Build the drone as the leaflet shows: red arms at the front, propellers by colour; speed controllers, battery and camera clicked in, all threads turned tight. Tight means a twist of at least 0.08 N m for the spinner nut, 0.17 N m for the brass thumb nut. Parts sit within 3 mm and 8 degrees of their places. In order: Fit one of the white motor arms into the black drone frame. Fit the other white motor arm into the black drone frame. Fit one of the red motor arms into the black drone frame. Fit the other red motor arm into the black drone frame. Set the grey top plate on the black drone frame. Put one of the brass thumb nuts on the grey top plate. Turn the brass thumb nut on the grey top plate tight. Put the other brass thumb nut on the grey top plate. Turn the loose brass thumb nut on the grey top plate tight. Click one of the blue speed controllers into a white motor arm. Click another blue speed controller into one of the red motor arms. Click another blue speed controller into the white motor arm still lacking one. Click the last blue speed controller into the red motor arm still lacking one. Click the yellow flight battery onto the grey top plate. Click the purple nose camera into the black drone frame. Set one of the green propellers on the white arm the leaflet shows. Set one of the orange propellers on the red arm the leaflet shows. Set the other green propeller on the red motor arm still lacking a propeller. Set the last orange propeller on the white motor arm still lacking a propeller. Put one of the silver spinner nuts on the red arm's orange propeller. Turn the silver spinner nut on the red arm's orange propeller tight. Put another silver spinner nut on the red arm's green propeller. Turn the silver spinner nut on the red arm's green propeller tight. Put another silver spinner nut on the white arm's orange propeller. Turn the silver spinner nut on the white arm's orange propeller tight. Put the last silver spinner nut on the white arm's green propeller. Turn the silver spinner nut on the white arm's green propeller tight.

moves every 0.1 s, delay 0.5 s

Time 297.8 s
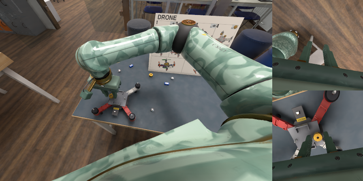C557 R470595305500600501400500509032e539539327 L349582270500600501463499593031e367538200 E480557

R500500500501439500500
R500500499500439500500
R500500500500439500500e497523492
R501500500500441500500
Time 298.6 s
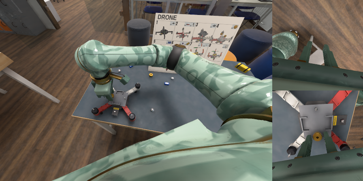C557 R470595305500600501512501401032e538556324 L349582270500600501463499593031e367538200 E480557

hold
hold
R500499500
hold
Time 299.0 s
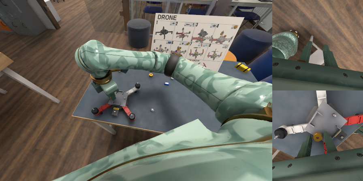C557 R470595305500600502565501424032e537563322 L349582270500600501463499593031e367538200 E480557

hold
R501500500500500500486
hold
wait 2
R500499500500505500494
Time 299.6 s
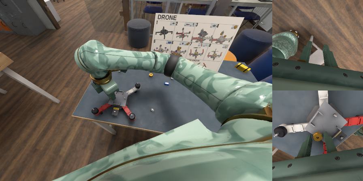C557 R470595305500600502566501425032e537563322 L349582270500600501463499593031e367538200 E480557

R500499500500513500500
R500500500500528500500
R500500500499545500500e503488505
R500500500499557500500
R500500500500561500500
